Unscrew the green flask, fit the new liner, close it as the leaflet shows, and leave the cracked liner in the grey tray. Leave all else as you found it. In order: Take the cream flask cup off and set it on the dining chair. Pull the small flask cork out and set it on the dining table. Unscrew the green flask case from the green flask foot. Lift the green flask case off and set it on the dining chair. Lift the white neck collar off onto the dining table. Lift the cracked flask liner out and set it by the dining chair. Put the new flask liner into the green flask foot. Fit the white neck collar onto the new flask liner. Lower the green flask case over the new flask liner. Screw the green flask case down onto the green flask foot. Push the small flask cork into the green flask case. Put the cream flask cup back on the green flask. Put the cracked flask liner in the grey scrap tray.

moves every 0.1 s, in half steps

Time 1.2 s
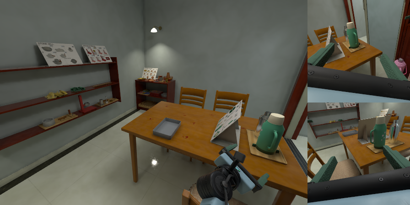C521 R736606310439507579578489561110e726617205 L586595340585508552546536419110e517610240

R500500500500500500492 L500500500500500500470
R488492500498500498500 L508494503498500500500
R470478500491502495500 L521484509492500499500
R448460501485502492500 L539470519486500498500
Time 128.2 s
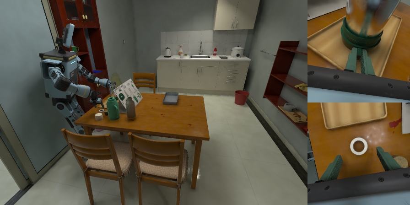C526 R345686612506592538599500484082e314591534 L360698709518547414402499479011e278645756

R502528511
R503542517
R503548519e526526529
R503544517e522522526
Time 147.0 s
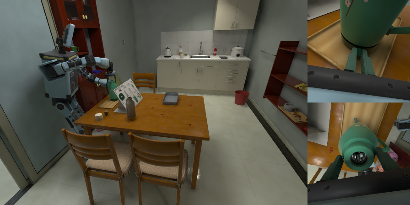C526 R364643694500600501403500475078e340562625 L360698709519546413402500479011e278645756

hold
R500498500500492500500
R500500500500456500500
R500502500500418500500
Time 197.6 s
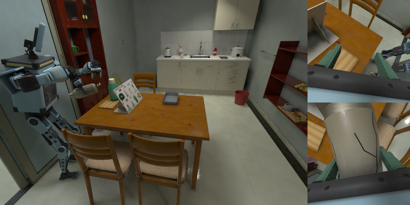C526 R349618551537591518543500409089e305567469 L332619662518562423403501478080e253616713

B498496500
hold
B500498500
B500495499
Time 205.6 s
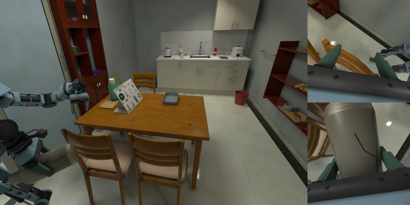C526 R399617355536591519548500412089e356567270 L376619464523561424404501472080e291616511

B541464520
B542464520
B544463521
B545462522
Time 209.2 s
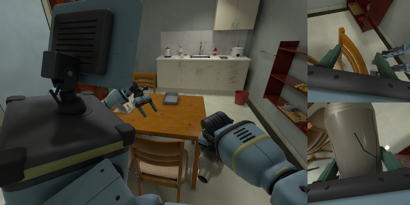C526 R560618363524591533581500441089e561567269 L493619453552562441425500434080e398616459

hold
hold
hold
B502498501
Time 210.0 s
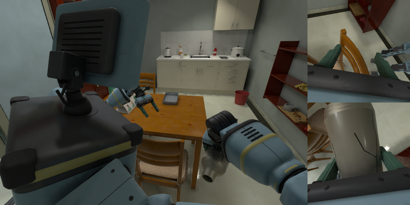C526 R565617364524591533581500442089e566567270 L496619453553561442426501433080e401616458

B516483509
B518480510
B521477511
B523475513
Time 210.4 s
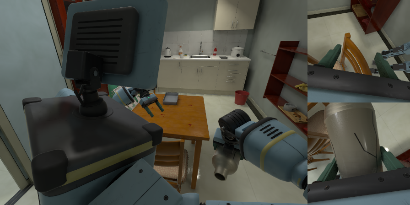C526 R577617367523591534583500445089e580567272 L505619453555561444428501430080e409616455

B525473514
B527471515
B529469516
B531468517
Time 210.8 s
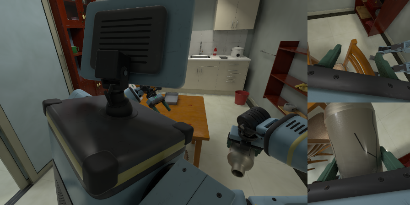C526 R593617371521591535586500449089e600567277 L517619453558561446432501427080e421616451

B532466517
B533464518
B534463519
B535463519
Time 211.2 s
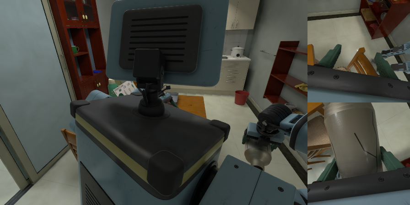C526 R612617377519591536589500454089e624567283 L532619454561561450436501423080e436616447

B535463519
B536462520
B536462520
B536462520
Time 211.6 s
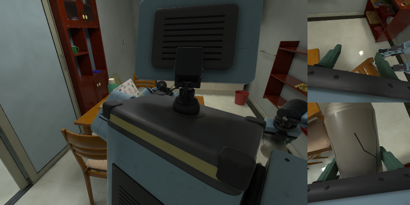C526 R632617384517591537591500459089e650567291 L547619457564561454441501419080e452616444

B535462519
B534463519
B533464518
B532466517
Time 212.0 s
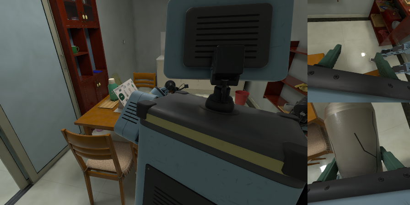C526 R651617392514591538593500464089e674567301 L562619460566562457445501416080e467616441

B531467517
B530469516
B528470515
B525472514
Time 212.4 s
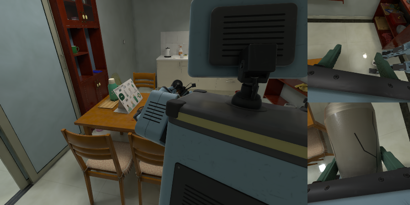C526 R667618400512591539595500469089e694567310 L574619464568562461450500414080e481616440

B523475514
B521477512
B519479510
B517482509
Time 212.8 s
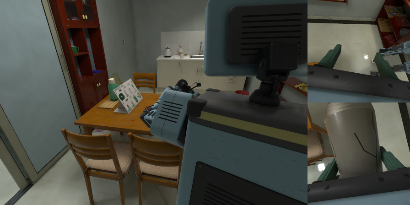C526 R678618406511591539596500472089e709567317 L583619466570562463453500412080e491616440

B514485508
B511488506
B508491505
B506494503
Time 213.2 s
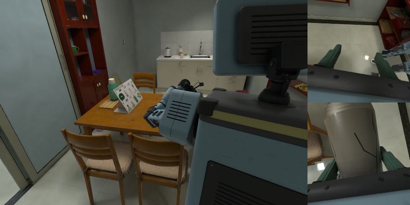C526 R683618409510591539597500474089e717567322 L587619468570562464454500411080e496616439

hold
B502499501
B504497504
B507494506
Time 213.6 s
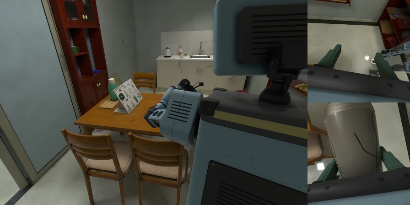C526 R683617411510591540597500475089e719567323 L587619468571561465455501411080e497616440

B510492509
B514489512
B518487516
B522485518
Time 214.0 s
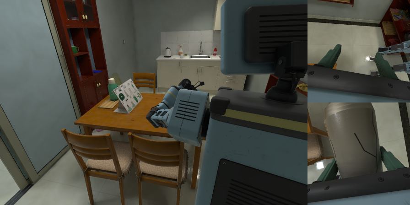C526 R688617418509591540598500479089e726567331 L590619472572561468459501409080e501616439

B525483521
B528480523
B530478526
B533476529
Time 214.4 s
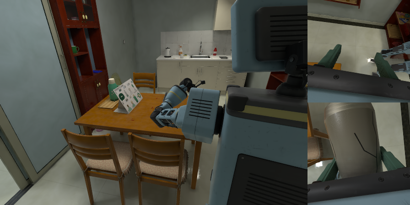C526 R696617433506591540599500486089e739567348 L594619479574561473466501406080e507616440

B536475531
B539473533
B542471535
B544470537
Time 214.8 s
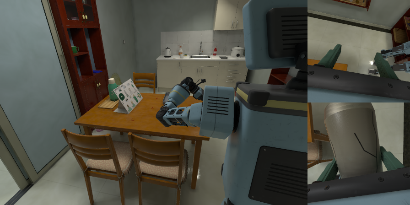C526 R704617454501591541600500497089e756567373 L598619489577561481476501403080e515616441

B546468539
B548467541
B549466542
B551465543
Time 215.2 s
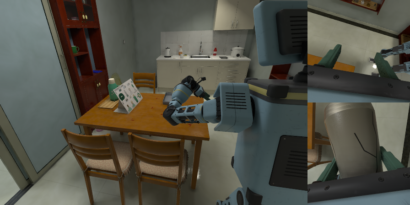C526 R712617481496591540600500509089e773567406 L602619502578561491488501401080e526616444

B553464544
B554464545
B554464545
B554463546
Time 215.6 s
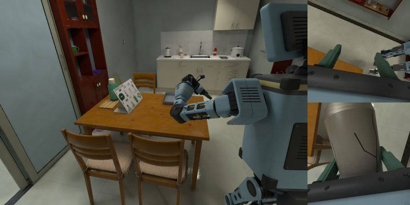C526 R716617511491591540597500523089e787567445 L604619517579561502502501400080e537616449

B554462546
B554463546
B554463546
B554464545
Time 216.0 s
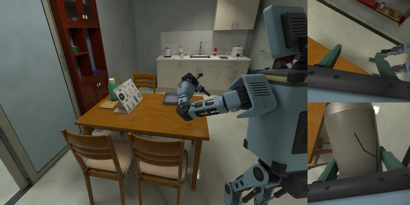C526 R716618542485591538593500537089e795567487 L605619532578562513516501401080e547616455

B553464545
B552464544
B550465542
B549466541
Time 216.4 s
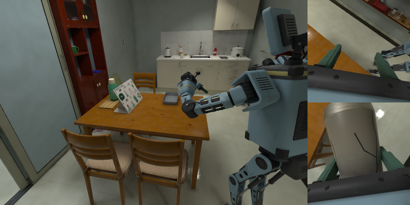C526 R712618571480591535587500549089e798567528 L603619546575562523529501404080e557616462

B548467540
B546469539
B543470537
B541471535
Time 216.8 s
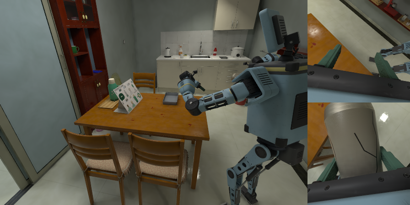C526 R705618596476591533581500559089e795567564 L599619558572562532540500408080e564616469

B539473533
B536475531
B533477528
B530479526
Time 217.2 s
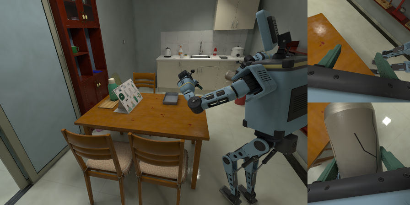C526 R698618615473591530575500566089e790567592 L596619568569562538549500413080e569616476

B527480524
B524482521
B521485517
B517488514
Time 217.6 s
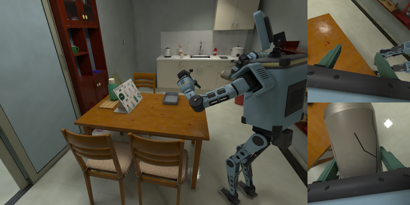C526 R692618627471591529571500570089e785567611 L593619574566562543554500416080e572616481

B514490512
B510493509
B506495506
B503498503
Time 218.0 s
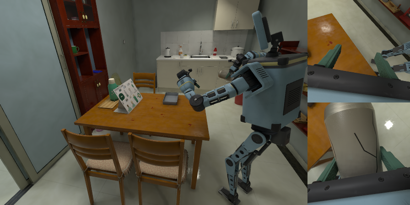C526 R689618631471591528569500572089e783567619 L592619576565562544556500417080e573616483

B501499503
B501497508
B502495516
B504492524
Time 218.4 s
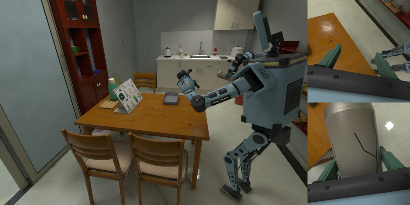C526 R686617631470591527567500574089e781567622 L591619573564561547559501419080e574616480

B505490531
B506487539
B507485545
B508484551
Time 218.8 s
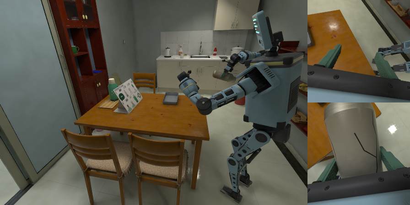C526 R674617634467591523557500582089e770567635 L587619564557561554568501427080e581616471

B509483557
B510481562
B511479567
B511478572
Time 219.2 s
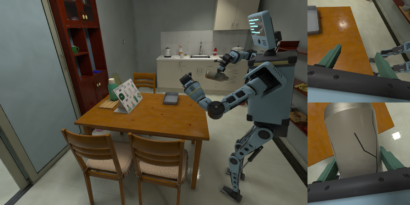C526 R654617634463591516540500592089e749567654 L582619548546561564581501442080e595616457

B512477575
B513476578
B513475579
B513475581
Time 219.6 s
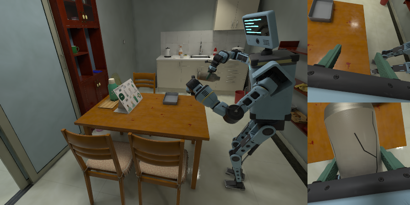C526 R630618629460591507516500599089e718567671 L581619528529561573593501463080e615616443

B513475582
B513475582
B513475581
B513475580
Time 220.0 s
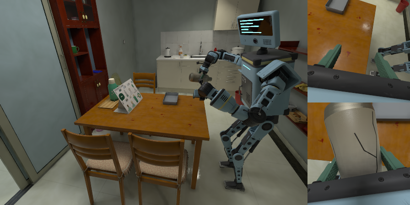C526 R607617618460591496491500600089e682567680 L585619508509561578599501488080e640616434

B512476577
B512477575
B512478571
B511479566
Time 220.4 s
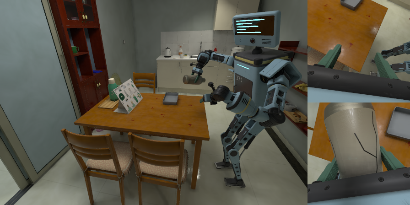C526 R590617603461591487469500595089e648567681 L593619491492561578599501510080e663616431

B509481562
B508483557
B508484551
B507486544
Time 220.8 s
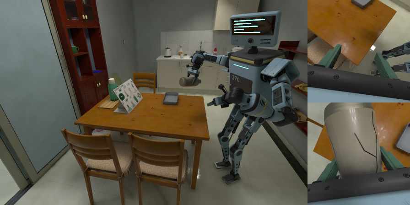C526 R579617590464591481453500589089e622567676 L601619480478561576596501527080e682616433

B506488537
B504491530
B503493523
B502495515
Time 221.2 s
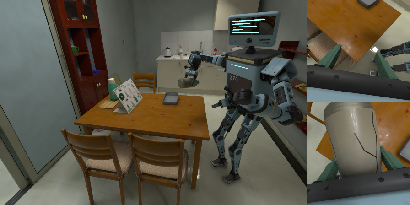C526 R575617583466591478446500584089e609567671 L606619475472561574594501535080e691616435

B501497508
hold
hold
hold
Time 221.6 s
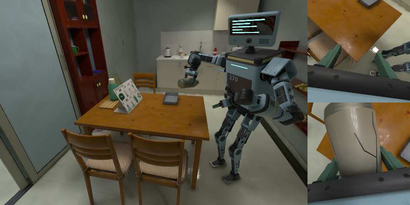C526 R574617582466591478445500584089e607567671 L607619475472562574593501536080e693616436

hold
hold
R495510519500496500500
R487522542502490498500
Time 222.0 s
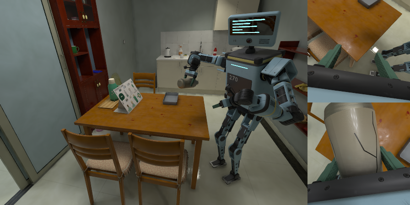C526 R574619585467592477443500582089e608567672 L607619475472561574593500536080e693616436

R479534567502484498500
R474542585502480498500
R470550592505478497500
R470550592504478499500
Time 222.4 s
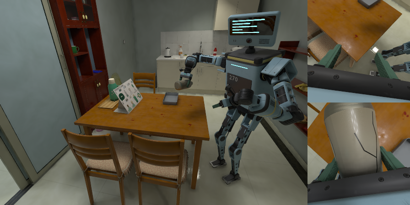C526 R567629603473593475431499572089e617573684 L607619475472561574593501536080e693616436

R470548592504478499500
R470548592504478499500
R471548590504478499500e532508526
R470548592505476497500e527506521
